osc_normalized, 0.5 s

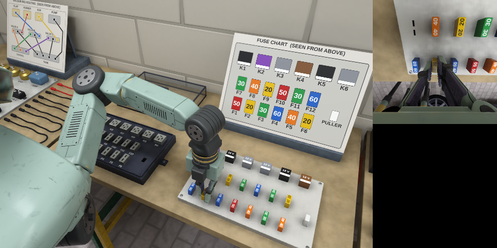R 497 -209 24, -1 0 -100, 2 -100 0, 11. Base. Camera 80 -411 675, 65 39 -65, 47 -88 -5

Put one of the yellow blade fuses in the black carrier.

[0.000, 0.040, 0.255, 0.000, 0.000, 0.000, 1.00, 0.000, 0.000, 0.000]
